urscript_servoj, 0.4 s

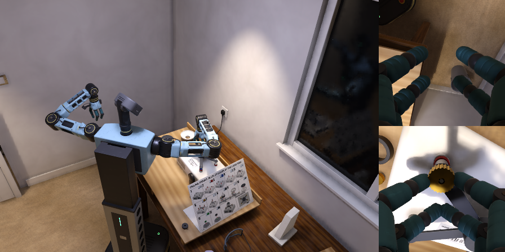R joints 69 72 -72 105 83 -90 140, 452 -350 230, 0 -1 -100, -31 -95 1, 20, tips 17 -18 130, 19 18 131, -19 4 126, -19 -6 126. L joints 116 92 -88 124 -74 113 96, 331 371 400, 0 0 -100, 49 87 0, 28, tips 19 22 131, 19 -22 131, -19 -21 131, -19 21 131. Torso joints 757. Base. Camera -1129 -682 1607, 77 20 -60, 27 -96 3
servoj([1.2079, 1.2502, -1.2489, 1.8327, 1.4516, -1.5789, 2.4504]) # right
rq_move(209) # right
set_thumb([0.017, -0.018, 0.130]) # right
set_index([0.019, 0.018, 0.131]) # right
set_middle([-0.019, 0.004, 0.126]) # right
set_ring([-0.019, -0.006, 0.126]) # right
servoj([2.0218, 1.6031, -1.5364, 2.1717, -1.2968, 1.9727, 1.6776]) # left
rq_move(192) # left
set_thumb([0.019, 0.022, 0.131]) # left
set_index([0.019, -0.022, 0.131]) # left
set_middle([-0.019, -0.021, 0.131]) # left
set_ring([-0.019, 0.021, 0.131]) # left
set_torso([0.757])
set_base([0.000, 0.000, 0.0000])

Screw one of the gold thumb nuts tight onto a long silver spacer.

servoj([1.2059, 1.2458, -1.2451, 1.8317, 1.4511, -1.5823, 2.5206]) # right
rq_move(242) # right
set_thumb([0.019, 0.006, 0.119]) # right
set_index([0.019, -0.017, 0.111]) # right
set_middle([-0.019, -0.015, 0.114]) # right
set_ring([-0.019, 0.014, 0.114]) # right
servoj([2.0220, 1.6041, -1.5364, 2.1720, -1.2969, 1.9728, 1.6771]) # left
rq_move(191) # left
set_middle([-0.019, -0.022, 0.131]) # left
set_ring([-0.019, 0.021, 0.130]) # left
set_base([0.000, 0.000, 0.0004])
